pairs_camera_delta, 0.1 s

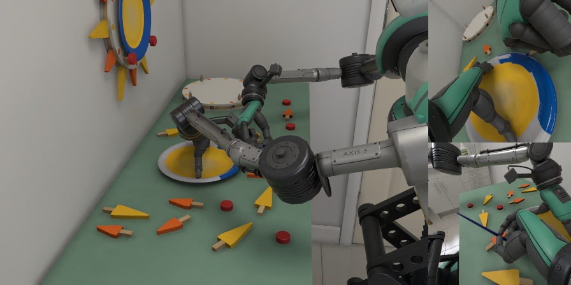R 125 18 1132, 43 89 -15, -76 28 -58, 0, tips 17 38 106, 19 54 108, 7 45 62, -10 43 56, -22 42 51. L -32 57 1198, 3 89 46, -9 46 -88, 96, tips 15 36 106, 21 -130 107, 4 -131 108, -13 -131 105, -31 -125 83. Base. Camera 603, -3 -89 -46

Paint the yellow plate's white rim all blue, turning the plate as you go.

R: position x=-2 y=-6 z=+4 rotation rx=-0.8 ry=-0.7 rz=-0.6 thumb thumb_x=+2 thumb_y=+21 thumb_z=-11 index index_x=+7 index_y=-24 index_z=-27 middle middle_x=+0 middle_y=+0 middle_z=+0 ring ring_x=+0 ring_y=+0 ring_z=+0 little little_x=+0 little_y=+0 little_z=+0 | L: position x=-1 y=+5 z=+2 rotation rx=+0.0 ry=+0.2 rz=-0.1 thumb thumb_x=-1 thumb_y=-1 thumb_z=+1 index index_x=+0 index_y=+0 index_z=+0 middle middle_x=+0 middle_y=+0 middle_z=+0 ring ring_x=+0 ring_y=+0 ring_z=+0 little little_x=+0 little_y=+0 little_z=+0 | base forward=+0 left=+0 turn_left=+0.0
